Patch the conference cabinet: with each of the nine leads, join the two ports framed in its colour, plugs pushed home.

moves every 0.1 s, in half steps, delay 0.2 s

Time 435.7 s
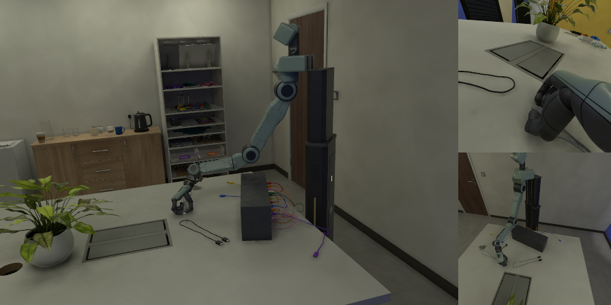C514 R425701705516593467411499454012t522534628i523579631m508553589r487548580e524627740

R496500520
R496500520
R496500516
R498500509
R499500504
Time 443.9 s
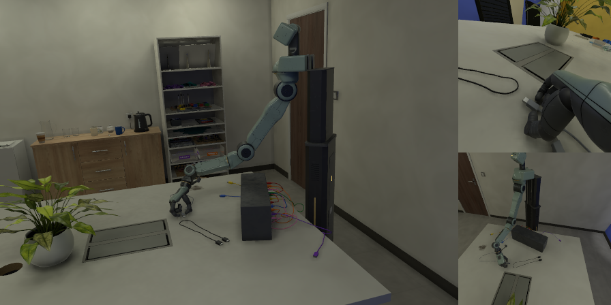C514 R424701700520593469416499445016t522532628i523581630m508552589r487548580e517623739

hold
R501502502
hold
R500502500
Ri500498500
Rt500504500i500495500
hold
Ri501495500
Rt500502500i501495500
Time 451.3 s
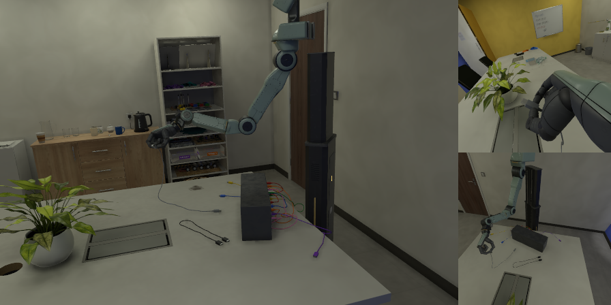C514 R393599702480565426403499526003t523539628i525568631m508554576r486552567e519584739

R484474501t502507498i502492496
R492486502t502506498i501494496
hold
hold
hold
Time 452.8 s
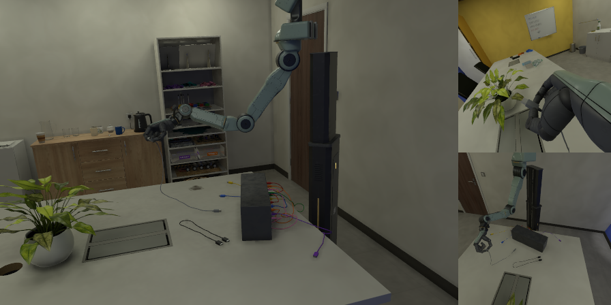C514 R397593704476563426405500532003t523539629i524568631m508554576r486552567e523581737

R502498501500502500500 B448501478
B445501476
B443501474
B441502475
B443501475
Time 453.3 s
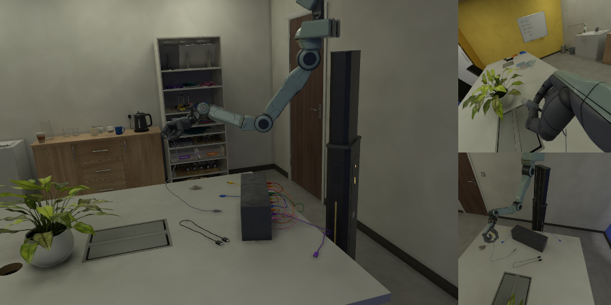C514 R422593707468563429409500541003t523539629i524568631m508554576r486552567e549581728

B446501478
B451501479
B457501481
R496502499 B465501485
B474501489
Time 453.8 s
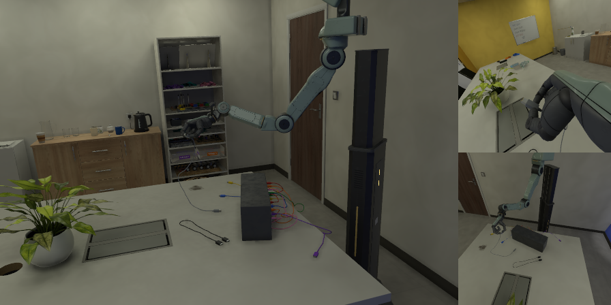C514 R445593707462563432413500549003t523539629i524568631m508554576r486552567e574581718

B483500494
hold
hold
hold
R499502502
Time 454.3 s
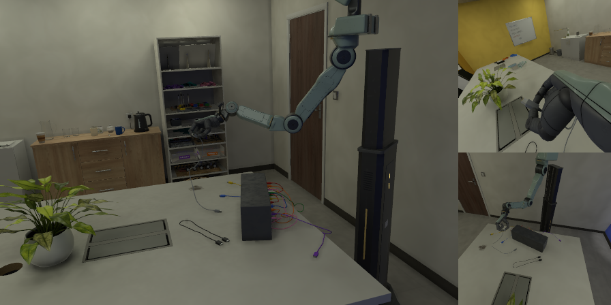C514 R450593706461563433413500550003t523539629i524568631m508554576r486552567e581581714

hold
hold
hold
hold
hold
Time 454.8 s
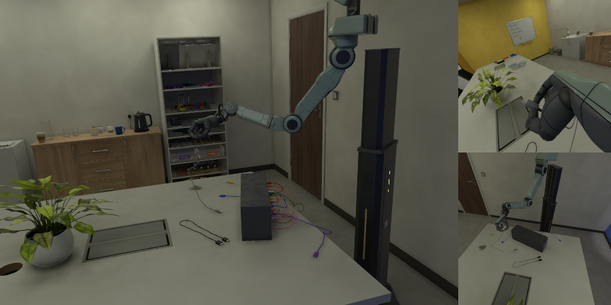C514 R449593707461563433413500550003t523539629i524568631m508554576r486552567e581581714

hold
hold
hold
hold
hold
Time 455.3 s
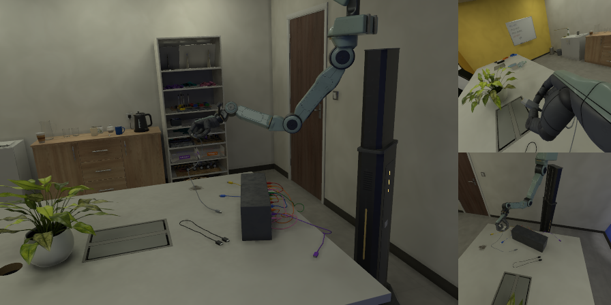C514 R449593707461563433413500550003t523539629i524568631m508554576r486552567e581581714

hold
hold
R507470496495498504500
R514440492489496505500
R523422487489494505500
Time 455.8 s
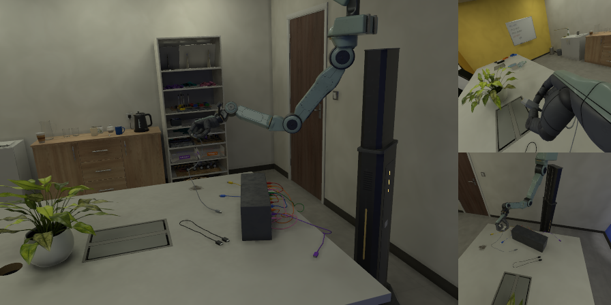C514 R450588706461561431413500549003t523539629i524568631m508554576r486552567e581581715

R532410480489494505500t501508497i502492497r500500501
R536406475487494506500t500507497i501493497
R539406470487494506500t501508497i502492496
R538406472487494506500t502510496i502490495
R532404476487492506500t502511495i502489494
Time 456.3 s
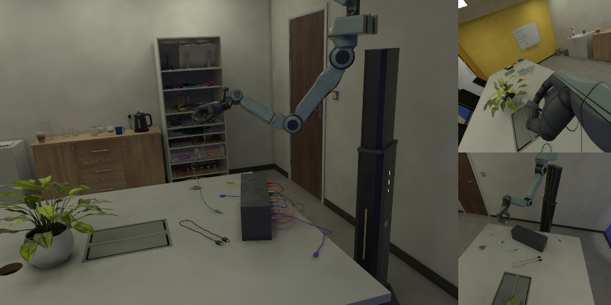C514 R458566700461551424411500546003t522539628i525568631m508554576r486552568e582582715

R524404482487492506500t502512495i501488493
R517406489487494506500t503513494i502487492
R507408489
R502414487498496501500
R500422479t502511495i501489493
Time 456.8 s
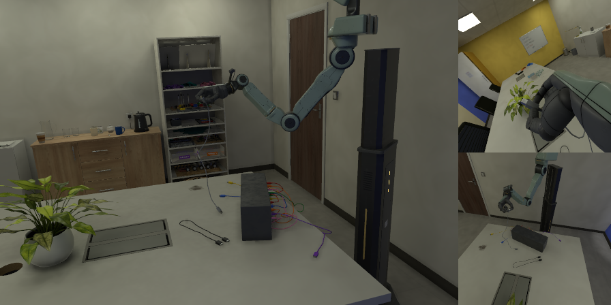C514 R464539695462541417409500542002t523540628i526568631m508554576r486552568e576577717

R498432473t502512495i500487493
R499444467498498501500t502511495i500488493
R499456461498496501500t502512495
R498472452500496500500t503513494i503487492
R499484446t502510496i502490495r500500499
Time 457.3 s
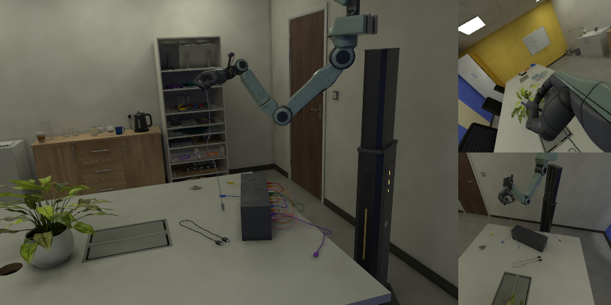C514 R464522687464541416408500539003t523539628i524568631m508554576r486552568e567569715

R498494436501498502500t502506498i501494497
R498496430501496502500
R499498425500496500500
R499498419500496500500
R499500411500496500500
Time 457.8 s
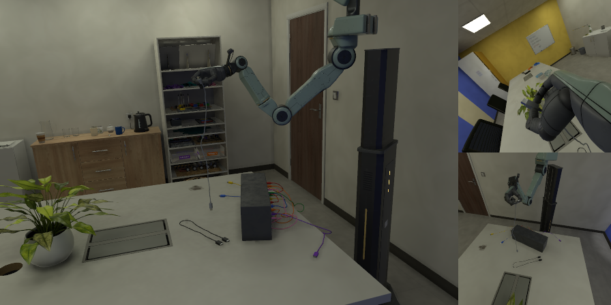C514 R464519669467541415407500536003t523539629i524568631m508554576r486552567e565568705

R499498404500496500500
R500498402500494500500
R503498403500494500500
R505498405500496500500
R507498404500496500500
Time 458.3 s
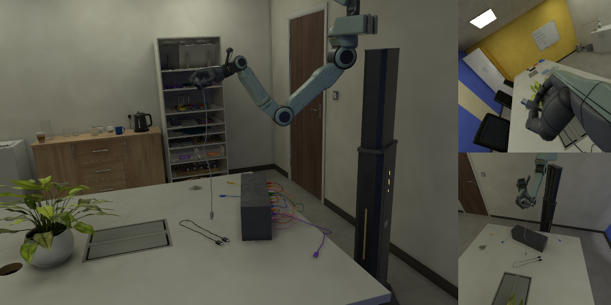C514 R464519643471541414405500532003t523539629i524568631m508554576r486552567e564566691

R509500405500494500500
R511498405500494500500
R516498406500494500500
R521498408498494501500
R525498409498496501500
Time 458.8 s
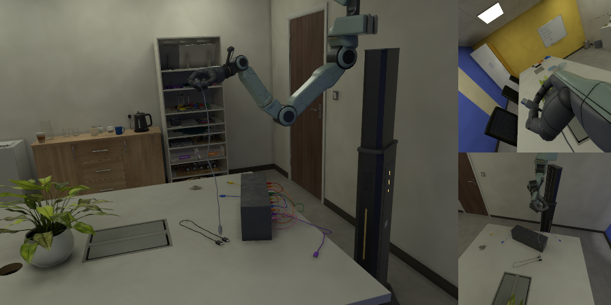C514 R467519613477541412403500526003t523539629i524568631m508554576r486552567e565564677

R529498408501496502500
R531498409501494502500
R536498412500494500500
R540498415500494500500
R541498415500494500500
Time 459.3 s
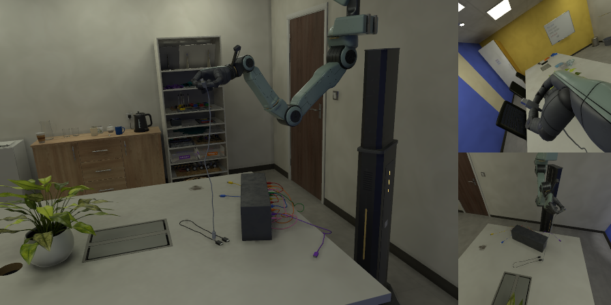C514 R476518588481541411402500521003t523539629i524568631m508554576r486552567e569562664

R546498415500494500500
R548498417500494500500
R550500416500494500500
R553500418
R553498420500496500500
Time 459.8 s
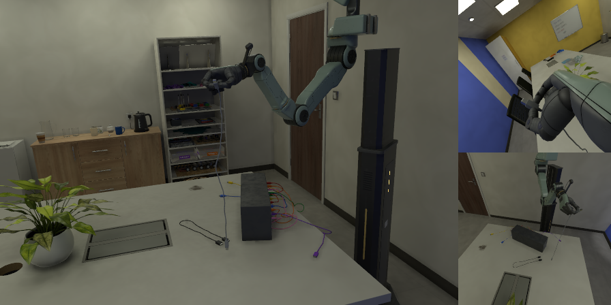C514 R488519566486541410401500516003t523539629i524568631m508554576r486552567e575560651

R553496420500494500500
R553498426500494500500
R548500431
R544500437498496501500
R541498442498496501500
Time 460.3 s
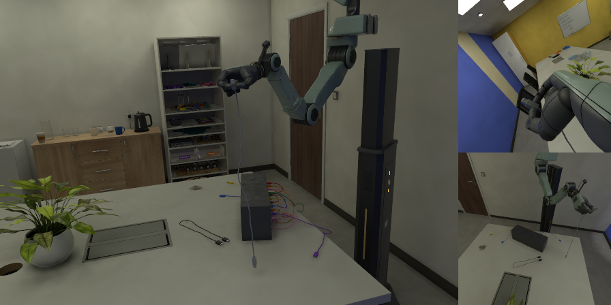C514 R504518542489541410401499511003t523539629i524568631m508554576r486552567e582557640

R537510449500496500500
R533522455
R528538460500498500500
R525550465500498500500
R519566472500498500500
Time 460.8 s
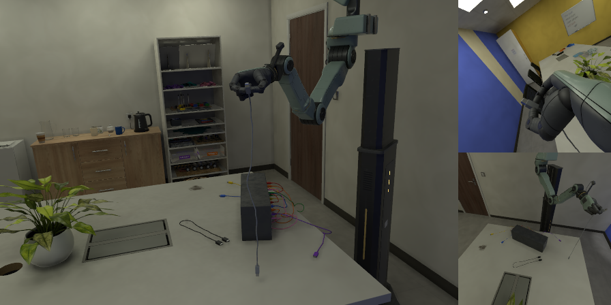C514 R512523530492541409400499509003t523539629i524568631m508554576r486552567e589557635

R516574476500498500500
R511582482
R509580489
R505558503
R504536520
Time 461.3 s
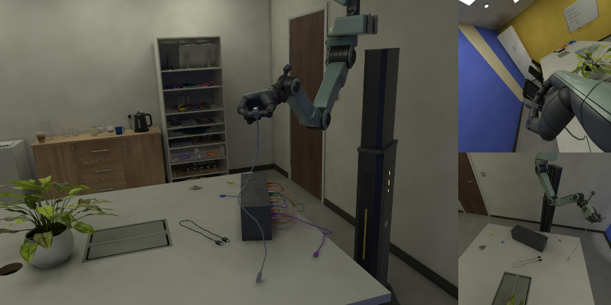C514 R517546524493541409400499507003t523539629i524568631m508554576r486552567e595565637

R503536539
R504552555
R505564567
R507570573i501493496r500500501
R510574576
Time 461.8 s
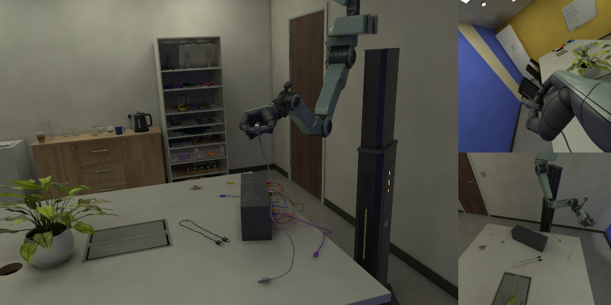C514 R517557535493541409400499508003t523539629i524568631m508554576r486552567e599576648

R514576575t501508497i502492496
R521576571t501510496i502491495
R527576569t501511496i502489494
R536578564t502507498i501493496r500500499
R542578558t502508497i502492495
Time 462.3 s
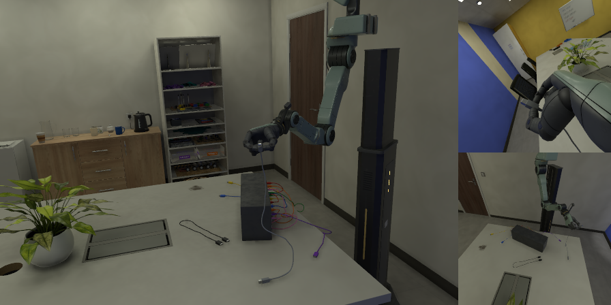C514 R523581558493541409400499508003t523539629i524568631m508554576r486552568e610591667

R548578555t502509496i502491495
R555576551
R559576545t501507497i500493496
R561576543500504500500t501506498
R563576542500508500500i501494497
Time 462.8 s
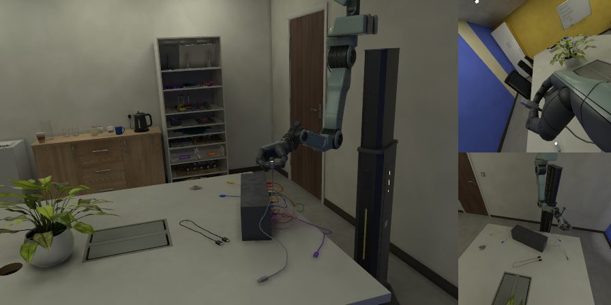C514 R536600571493541409400499508003t523539628i525568631m508554576r486552567e626599686

R563574542501512498500
R551564539503516497500
R541552532506520498500r500500501
R534546530510522497500t502507497i502492496
R528544529513524494500t502509496i502491495
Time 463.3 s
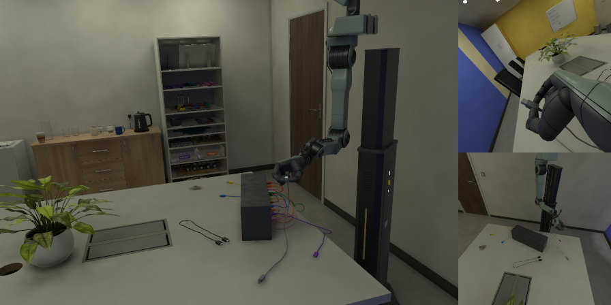C514 R552620583479545413403500523003t523539629i524568631m508554576r486552567e639601700

R523538529518528490500t502510496i502490494
R518532526522528489500t502511495i502489493
R514524521522522489500t502513495i502488493
R507514510514512492500t502513494i502487492
hold
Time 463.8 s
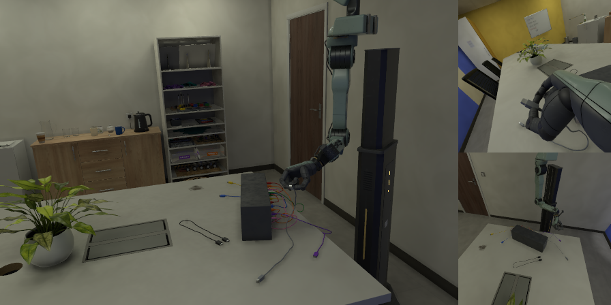C514 R557630591465560428411502545003t523539628i525568631m508554576r486552568e639601700

Rt502511496i502489494
R500498500502500499500t501507497i501492496r500500499
Rt501506498i500494497
R500500500i500494497
hold
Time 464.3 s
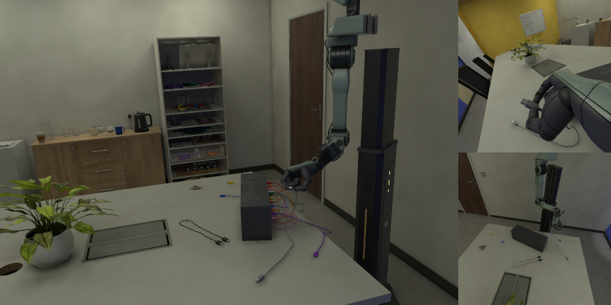C514 R557630591465562429411502545003t523539628i524568631m508554576r486552567e639601699

hold
hold
R508512512511510495500
R516524525521520487500
R514526527525522484500i502493496r500500501
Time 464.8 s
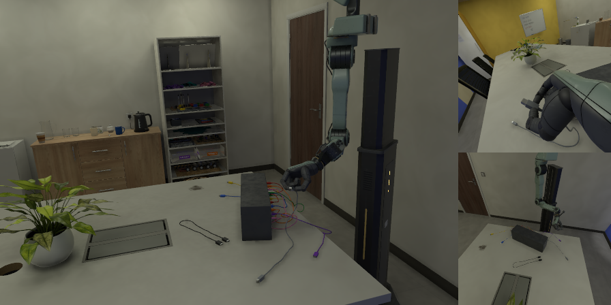C514 R557631592464565433412502548003t523539628i524568631m508554576r486552567e639601698

R511526524526524482500t502508497i502492495
R509526522524524482500t502510496i502490494
R507524525522526483500t502511496i501489494
R509528531520528482500t502510496i501490495
R510532535516530483500i502490494
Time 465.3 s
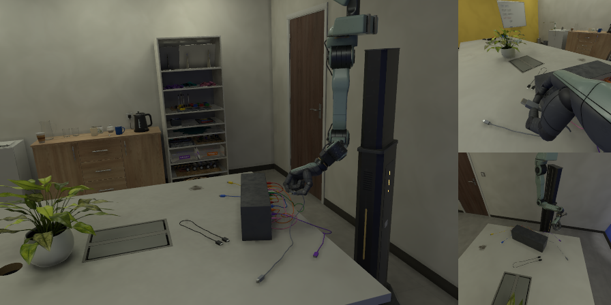C514 R561640601463584459428502569003t523539628i524568631m508554576r486552568e635600688

R511540543513532488500t502512495i502488493
R511550551510534491500t502513494i503487492
R510558562507536494500t502512495i502489494
R507564571503538495500t502513495i502488493
R503570574501538498500t502513494i502487492
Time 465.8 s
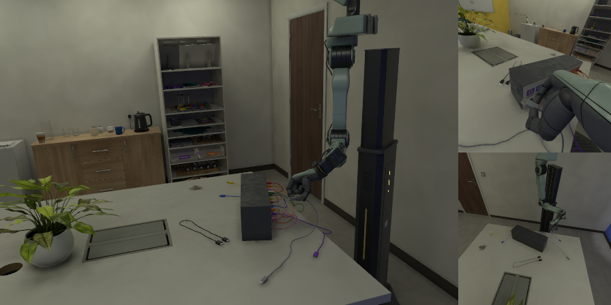C514 R563654617461590479454501589003t523539628i525568631m508554576r486552568e633599683

R499572573503536497500
R489572568505536494500
R482572558505536494500
R480562544507532494500
R481548533508526491500
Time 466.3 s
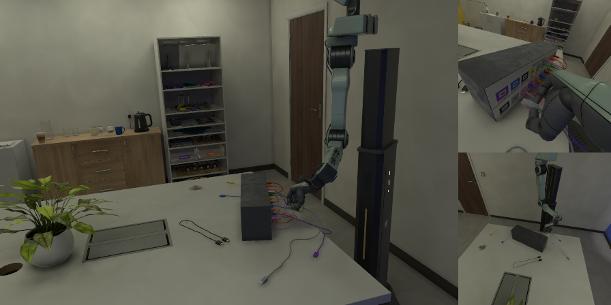C514 R561672635460591494484500599003t523539628i525568631m508554576r486552568e630599682

R485532521507520494500
R491518513503512497500
R497508505501506498500
Rt502510496i502490495r500500499
Rt502506498i501494497
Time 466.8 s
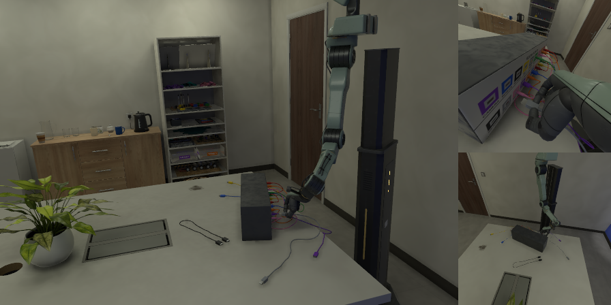C514 R558681640464593504500495600003t523539628i525568631m508554576r486552568e624596674

hold
hold
Rt501506498
hold
hold
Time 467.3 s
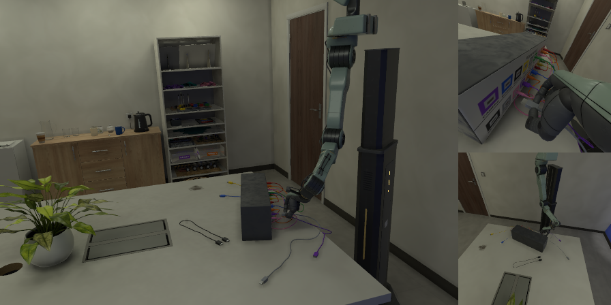C514 R558681640464593505501495600003t523539629i524568631m508554576r486552567e624596674

R500510500e501510502
R500526500e501528502
R500540500e501540502
R500544500e500542500
R500538500e501542502
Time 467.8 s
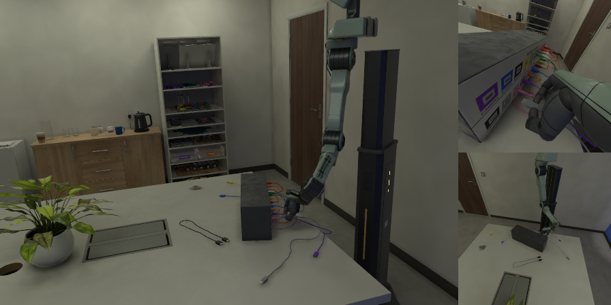C514 R558688640464593505501495600003t523539629i524568631m508554576r486552567e624601674

R500524500e501530502
Rt499507498i501493497r500500501
hold
hold
R500502500
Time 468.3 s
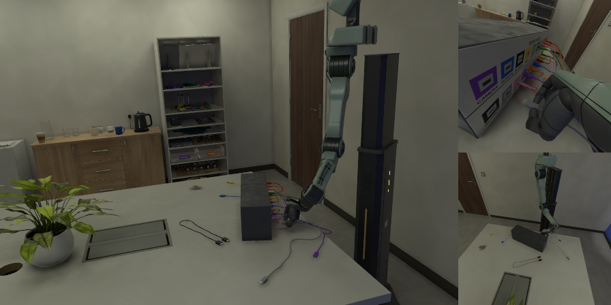C514 R558692640464593505501495600003t521539629i524568632m508554576r486552567e624607674

hold
R498500501
R490500503500498500500
R480498504502498499500
R470498505504498499500
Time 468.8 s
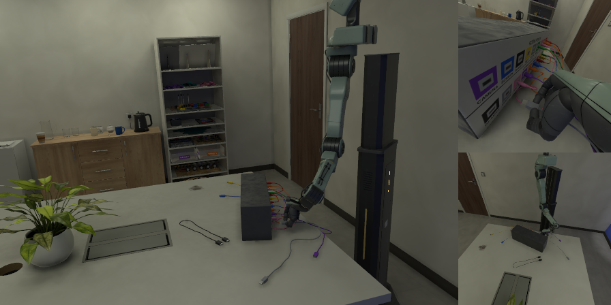C514 R557692641464593504500495600003t521539629i524569632m508554576r486552568e623607674

R464500504501496498500
R470500505
R480498502
R490498501
R496500501
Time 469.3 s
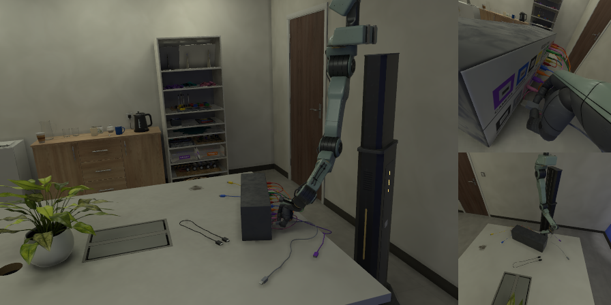C514 R549692642465594505498494600003t521540629i524569632m508554576r486552568e620606672

R498500501
hold
hold
R499500498499504502500
R498498499497508503500
R498498499497510503500
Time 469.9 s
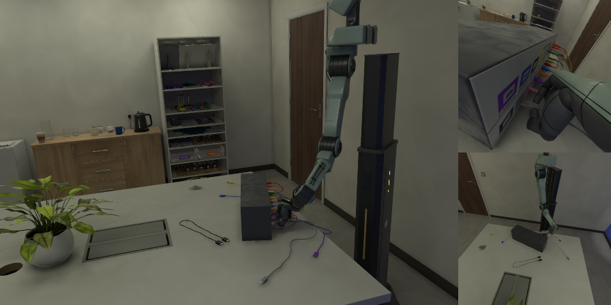C514 R549692642465593505498494600003t521540629i524569632m508554576r486552568e619606672

R498498501495512504500
R496500501497508503500
R494500502
R492500500
R492500500
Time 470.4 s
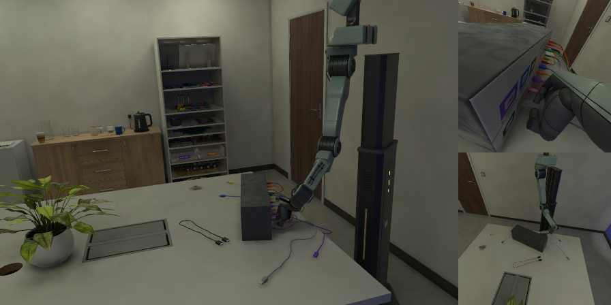C514 R547691642462592505507497600003t521540629i524569632m508554576r486552568e617605671

R492500500
R492500500
R494500500t503508497i502491495
Rt503509496i502490494
Rt503511496i502488494
